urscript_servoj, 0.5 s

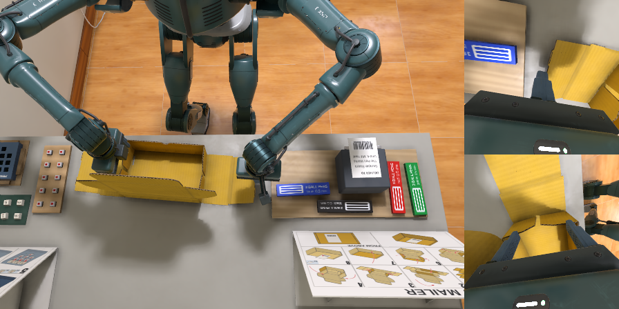R joints 107 36 -115 93 -76 75 -36, 492 -174 85, -1 0 -100, -100 2 1, 93. L joints 105 37 -120 90 102 -69 47, 504 209 43, 0 1 -100, -1 -100 -1, 0. Torso joints 324. Base. Camera 749 196 985, -31 -7 -95, -8 100 -4
servoj([1.8595, 0.6247, -2.0013, 1.6249, -1.3328, 1.3098, -0.6336]) # right
rq_move(38) # right
servoj([1.8252, 0.6446, -2.1003, 1.5750, 1.7788, -1.2124, 0.8279]) # left
rq_move(255) # left
set_torso([0.324])
set_base([0.000, 0.000, 0.0000])

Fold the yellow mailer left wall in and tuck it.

servoj([1.8414, 0.6261, -2.0167, 1.6311, -1.3559, 1.2854, -0.6275]) # right
servoj([1.8196, 0.6719, -2.0205, 1.6064, 1.8630, -1.1000, 0.8133]) # left
rq_move(254) # left
set_torso([0.323])
set_base([0.000, 0.000, 0.0001])
